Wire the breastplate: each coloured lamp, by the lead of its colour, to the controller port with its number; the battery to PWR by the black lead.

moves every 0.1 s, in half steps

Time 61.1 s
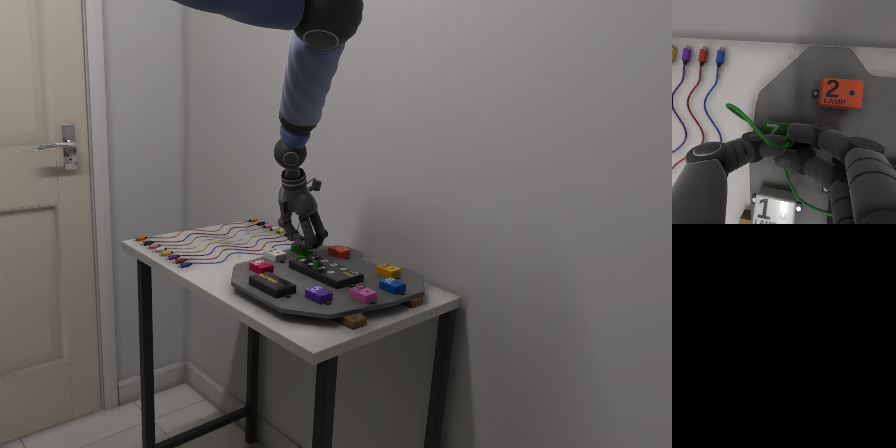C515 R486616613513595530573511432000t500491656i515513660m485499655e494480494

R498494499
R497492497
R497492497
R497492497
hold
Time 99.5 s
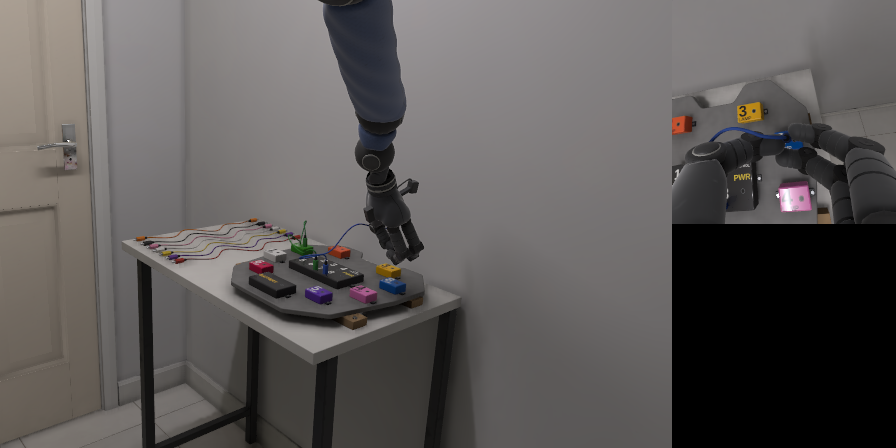C515 R540602558527589536553517417000t500490658i515514661m485501656e498468433

R499522496
hold
hold
hold
hold
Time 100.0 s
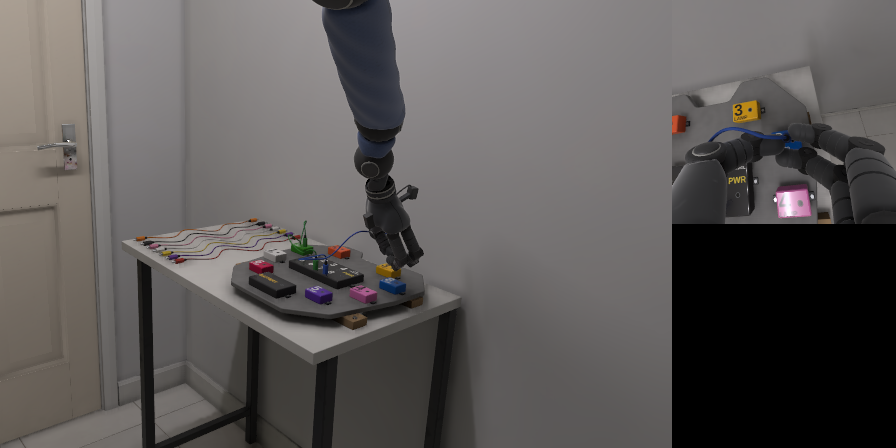C515 R540604558528589536552517417000t500490658i515514661m485501656e498469433

R495506495
R494514493e502504514
R494522491498498499500
R497522495
R495524497
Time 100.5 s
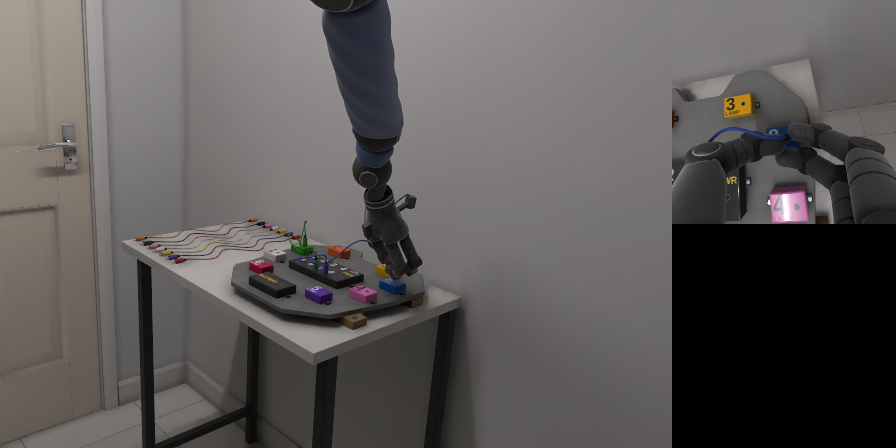C515 R540609556528589535553516417000t500490658i515514661m485501656e498470435

R496516499
R496512499
R498508499
R498506499
R499506498
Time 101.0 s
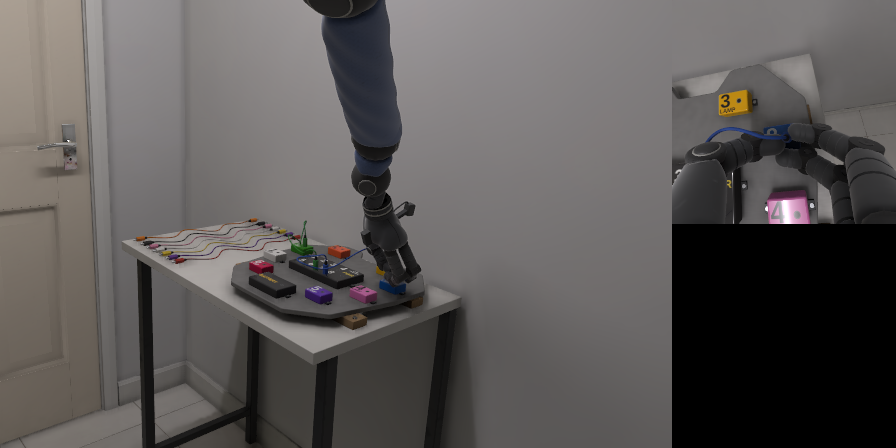C515 R539613557528589535553516417000t500490658i515514661m485501656e498471437

R498508499
R498510499
hold
hold
hold
R498506499t500520486i500477487m500490493
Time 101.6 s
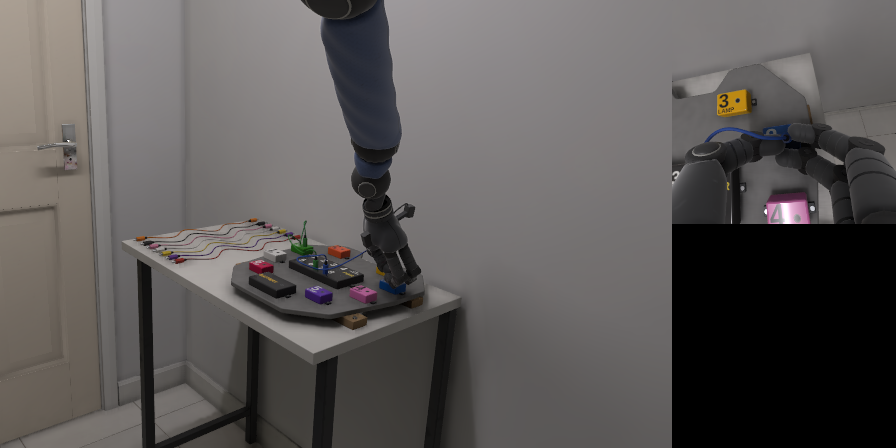C515 R539614557528589536553516417000t500490658i515514661m485501656e498472437

R498510499t500523483i500475485m500488491
R496512499m500488492
R495512497
R497512497
R497510495
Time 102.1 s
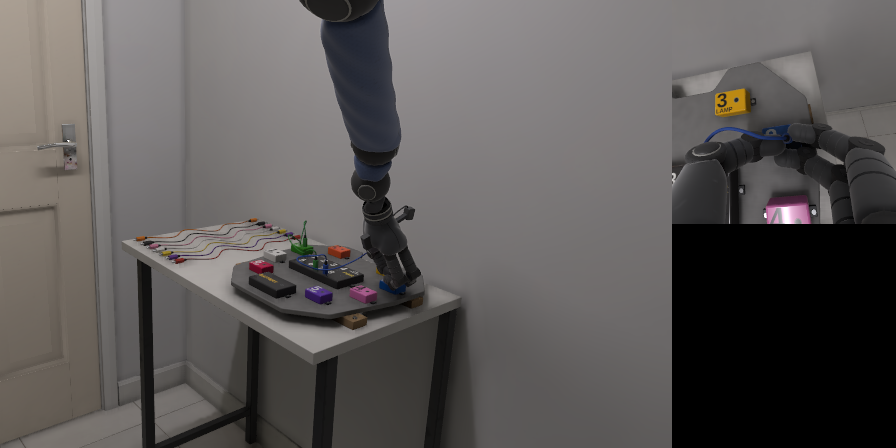C515 R539615557528589536553516417000t500490657i515514660m485499656e498473438

R495510495
hold
hold
R497512495493500506500
R496514493488500509500
R494516493486500510500
